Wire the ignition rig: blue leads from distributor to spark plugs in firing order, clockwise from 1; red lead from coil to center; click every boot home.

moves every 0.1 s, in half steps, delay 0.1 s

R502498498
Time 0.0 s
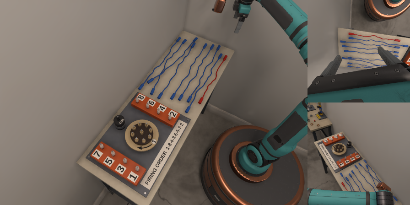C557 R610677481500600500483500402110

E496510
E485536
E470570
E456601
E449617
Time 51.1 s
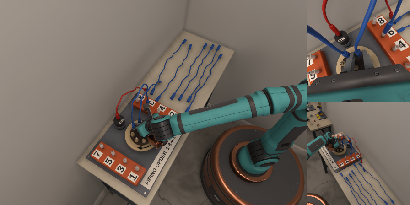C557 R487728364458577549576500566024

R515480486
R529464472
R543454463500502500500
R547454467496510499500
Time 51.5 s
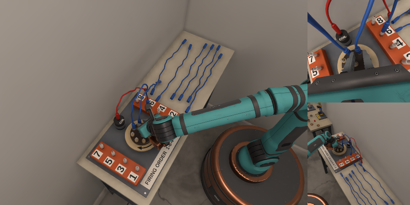C557 R491723360458577549576500565024

R556466490488530492500
R564478517481554489500
R572492548471576485500
R575500565464592486500
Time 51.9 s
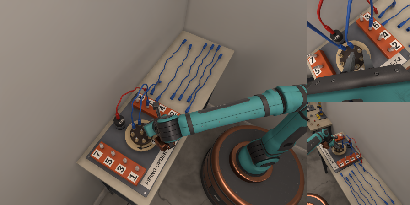C557 R503719363479585549593501537024

R577504575461600490500
R578504578458602495500
R577504577459602502500
R576504576460602508500
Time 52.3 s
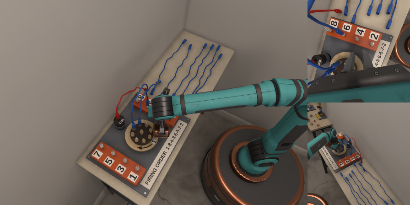C557 R514720374504594533599501485024

R572504576464602514500
R567502577468602517500
R556502580474602520500
R545502583481604521500
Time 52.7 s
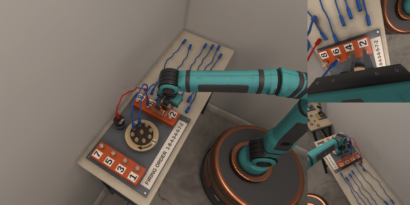C557 R526721387508599508571500430024

R532504586487606521500
R521502590492606521500
R508504591496608516500
R498504592500608515500
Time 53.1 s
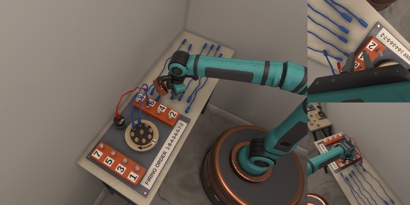C557 R530722403497600499514499401024

R491504594503610510500
R486502594504610510500
R484500597505610507500
R482498599507608506500
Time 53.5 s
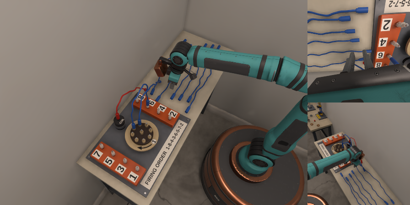C557 R528723420492600504449499414024

R480498597506608503500
R477496597507608502500
R477494597506610500500
R474496594504608500500
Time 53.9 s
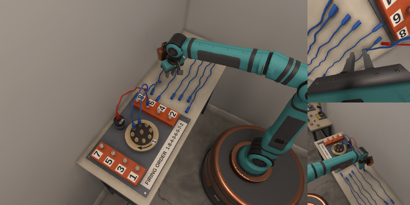C557 R524722437496599510407500463024

R472506586504604500500
R472518574504596499500
R476532545504574498500
R480540520502550500500
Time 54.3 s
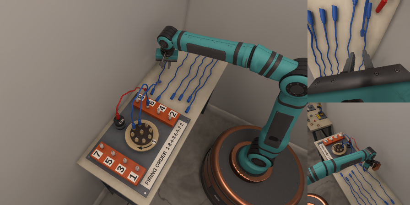C557 R519725451503599512402500521024

R488536501502526500500
R494524493
R498512494
R500504494
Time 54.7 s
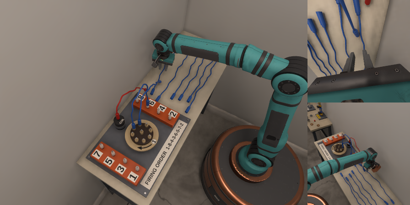C557 R517731451505599513405501532024

hold
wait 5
R501496496
hold
hold
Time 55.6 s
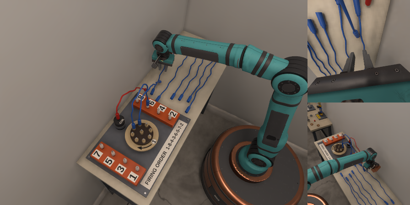C557 R517731450505599513405501532024

hold
R496512495487492506500
R491528492475486508500
R488546483471484509500
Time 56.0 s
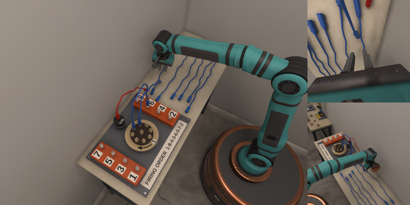C557 R517733450502600507404500528024

R488554474477486507500
R490558463
R492556461
R495544468
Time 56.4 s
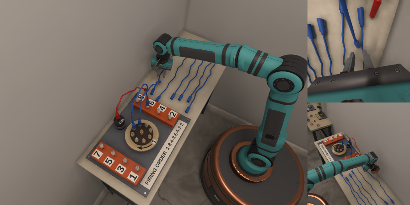C557 R514743445499600497403500522024

R497528478
R499514488
R501506494500500500496
hold
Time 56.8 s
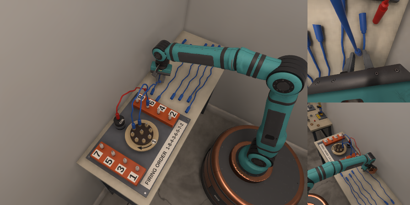C557 R514748442499600497403500522021

hold
hold
R502496498500500500480
hold
hold
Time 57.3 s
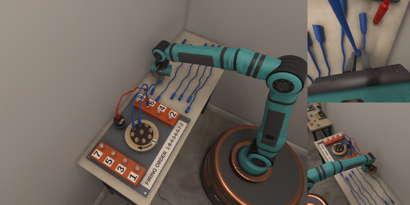C557 R514748442499600497403500522016

hold
R501470504500498500500
R502438508500492500500
R497396497502482502500
R491372475506472501500
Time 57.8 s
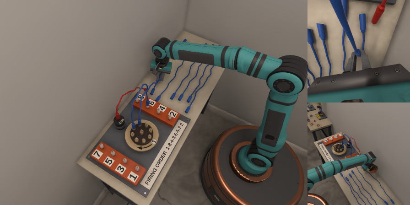C557 R514739443499600497402500518016

R484358448508462501500
R478358430508458499500
R474364420508454499500
R471370414506452500500
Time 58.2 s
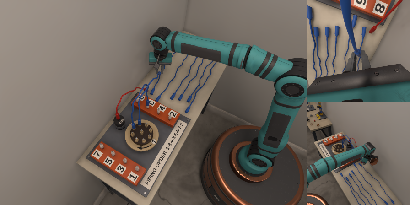C557 R510715433500600502400500494016

R468374408506450500500
R465380402506450501500
R459386395503448503500
R455392391503446503500
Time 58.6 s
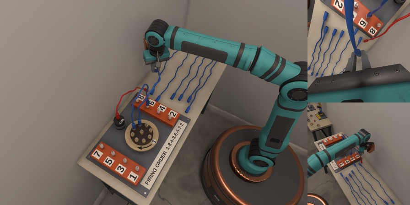C557 R504694416498600506407500464016

R451400389501444503500
R447406385502444501500
R444414380500440500500
R440422378499438502500
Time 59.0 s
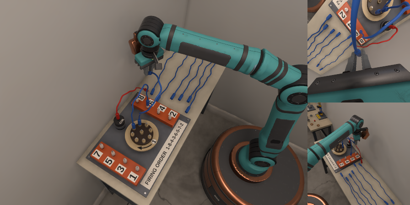C557 R494677397496600506424501434016

R439434375499432502500
R440446375497426500500
R439462375499418498500
R440478377498412497500
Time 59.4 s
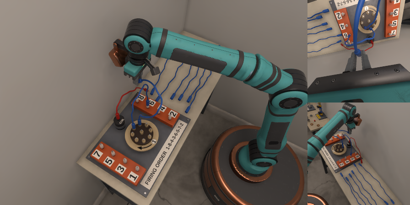C557 R483667375494600503460501408016

R442496383498406496500
R445510389497402497500
R448524396499400494500
R452536399500402490500
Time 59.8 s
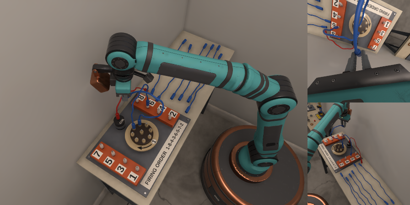C557 R473668355496600500517501401016

R452552404505406483500
R454566409513410475500
R457582416522418469500
R461592422532428464500
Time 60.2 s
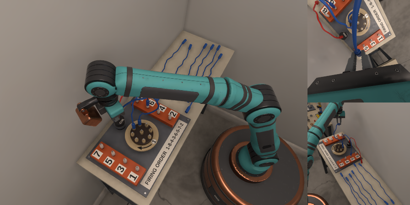C557 R465679339507599507567501425016

R465604434542442462500
R467612446552452462500
R473620458556460465500
R478620469554466470500
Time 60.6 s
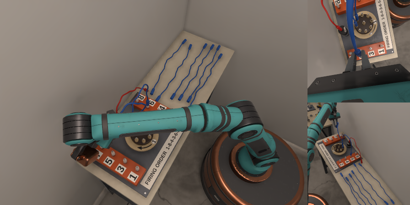C557 R458699328522589539587500451016

R488610486541474479500
R497596504527482487500
R507580516
R510568518
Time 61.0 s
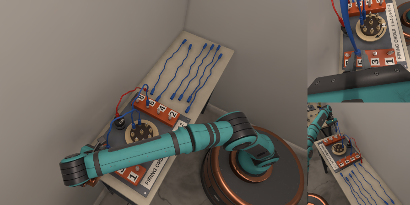C557 R457718327525576560593499463016

R507550512
R503534507
hold
R503504501
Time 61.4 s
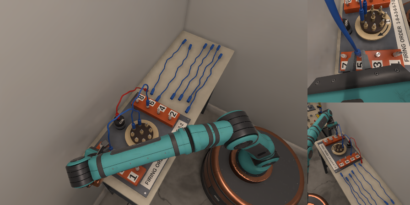C557 R458725328524577559593499463016

hold
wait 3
R502496506
hold
hold
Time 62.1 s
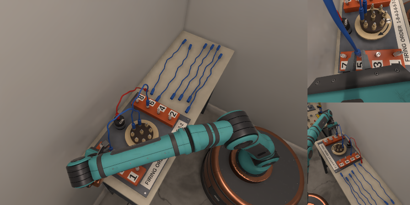C557 R458725329524577559593499463016

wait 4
R503498501
R503502501
R503508501501500502500
R503510501
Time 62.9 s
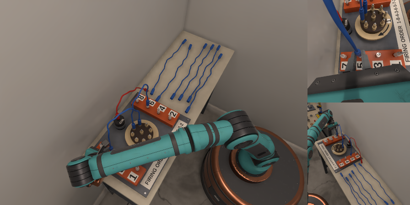C557 R458725329524577559593499462016

R503510501
R503508501
R503510501
R503510501
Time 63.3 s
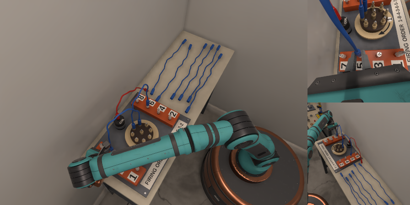C557 R458727329524577560593500463016

R503510501
R503510501
R503514503
R503516503
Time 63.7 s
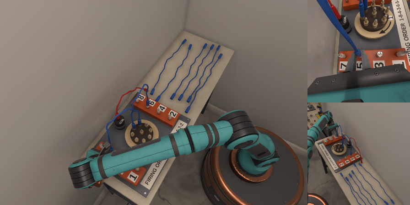C557 R458729329524576560593501463016

R503520503
R504520505
R504524505
R505528507
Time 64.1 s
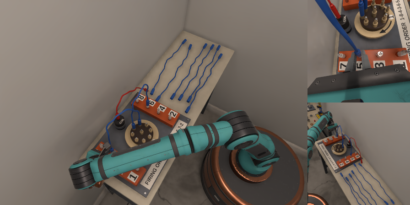C557 R458730329523576561593501463016

R505532507
R505532507
hold
R503496501498500501500
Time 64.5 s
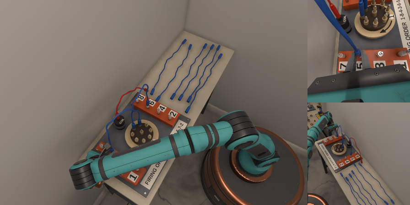C557 R458731329523576561593501463016

R503490501498500501500
hold
hold
hold
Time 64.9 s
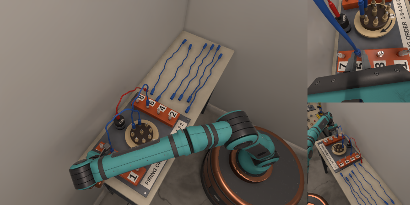C557 R458731329524576560593501463016

hold
R503496501
R503496501500500500500
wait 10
R503496501500500500510
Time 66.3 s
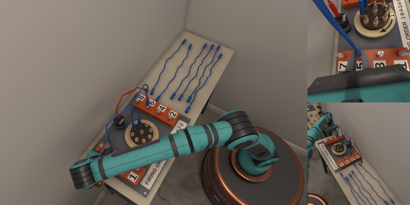C557 R458731329523576560593501463016

R503494501499500498508
R503488497
R494474481
R489460461
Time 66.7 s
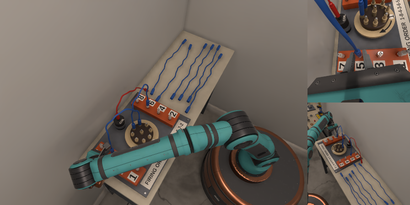C557 R457729328524576560593500463024

R487452451497500499500
R497456456494500500500
R524466480489498504500
R550478502485496506500
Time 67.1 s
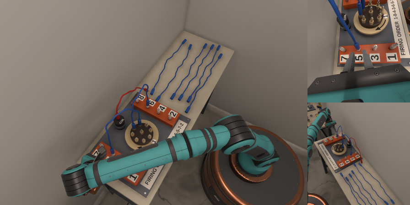C557 R456723320524578558593499463024

R570488520481496507500
R577496528479496508500
R579502534478496508500
R581504540476496509500
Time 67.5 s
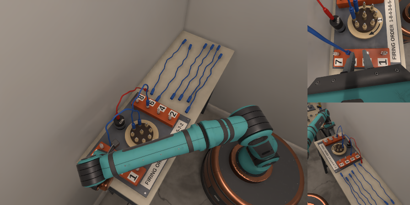C557 R469722324518585549594499466024

R580502545474496510500
R579502550472496510500
R579500555470496511500
R579498560468498511500
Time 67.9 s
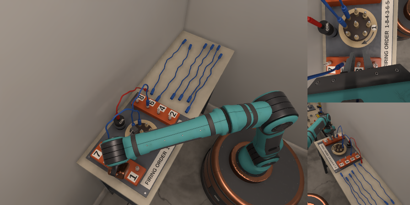C557 R482723333512593535595499468024

R582496568466498511500
R581496574464500512500
R584498588458498514500
R583500599454500515500
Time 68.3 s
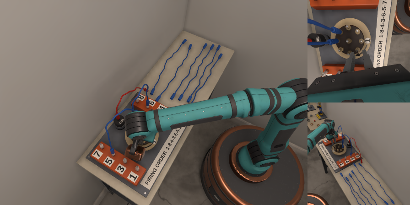C557 R496723345505599514595499469024

R578502611452500515500
R570502614450500516500
R557506618452500515500
R548506619452500515500
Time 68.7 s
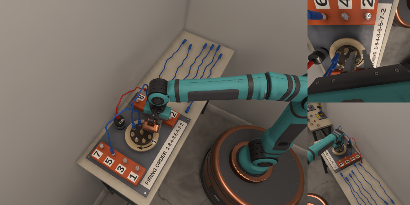C557 R509724365496599484595499470024

R536508621455500516500
R525508624455500516500
R509508634455502518500
R495508642454502519500
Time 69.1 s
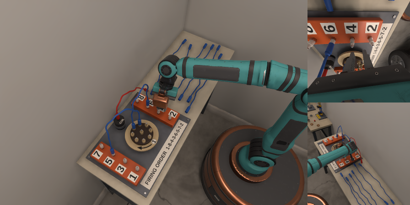C557 R513725387486589457595500470024

R479508643456502520500
R467510639461502521500
R460520627466502519500
R462532612470502516500
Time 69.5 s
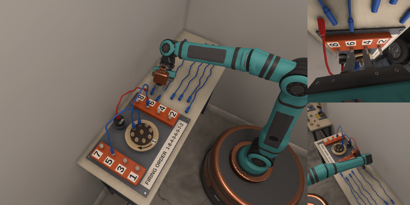C557 R509727411475573437595504468024

R469546582477502512500
R480552551486502509500
R491544522493500505500
R498532507
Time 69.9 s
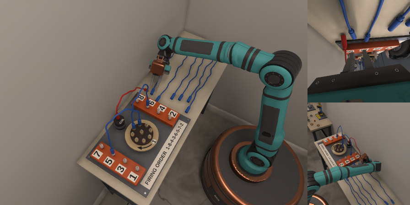C557 R504736423470564429594507466024

hold
hold
R501498497
hold
hold
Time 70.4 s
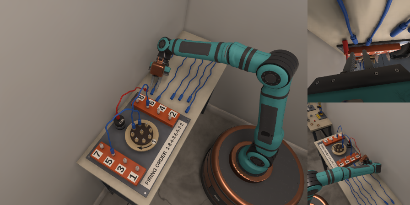C557 R504738424470564429594506467024

R501498497
hold
R501498496
R500498494
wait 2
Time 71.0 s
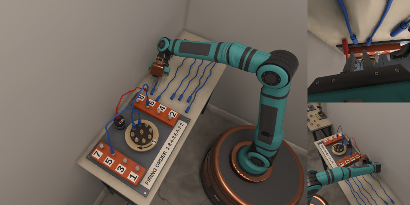C557 R504738423470564429594506467024

hold
R496518501501502502500
R492536503503502501500
R491552503
R494548502
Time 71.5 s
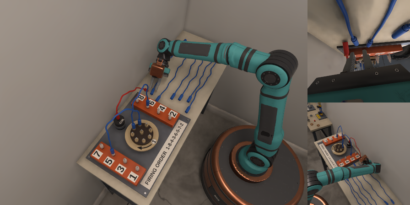C557 R503744424470564430594507466024

R497534499
R499520498
R501508497
R502504499500500500496
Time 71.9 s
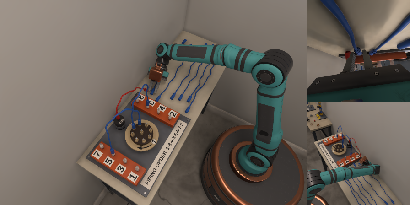C557 R502749424470564430594507466024

hold
R501498497500500500480
R501496497
hold
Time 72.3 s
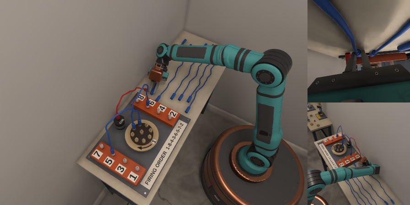C557 R502749424470564430594507466016

hold
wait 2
R507472491504500499500
R515446482509496497500
R529420457523492492500
